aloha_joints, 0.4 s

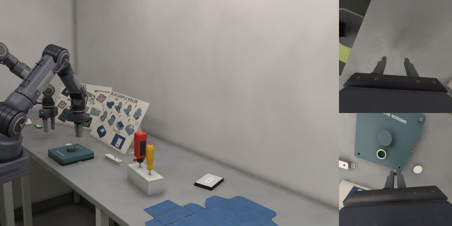R joints -19 51 -7 86 -18 50 16, 525 -88 90, 0 0 -100, -18 98 0, 8. L joints -3 49 5 88 -31 50 -47, 529 155 77, 0 0 -100, 96 27 0, 50. Torso joints 588. Base. Camera -678 -1422 651, 82 52 -24, 55 -84 4
[-0.051, 0.852, 0.079, 1.534, -0.543, 0.869, -0.817, 0.46, -0.328, 0.894, -0.130, 1.495, -0.314, 0.867, 0.280, 0.07, 0.588, 0.000, 0.000, 0.000]

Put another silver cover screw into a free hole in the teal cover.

[-0.051, 0.851, 0.079, 1.535, -0.543, 0.869, -0.817, 0.46, -0.346, 0.927, -0.123, 1.479, -0.317, 0.860, 0.285, 0.05, 0.588, 0.000, 0.000, 0.000]
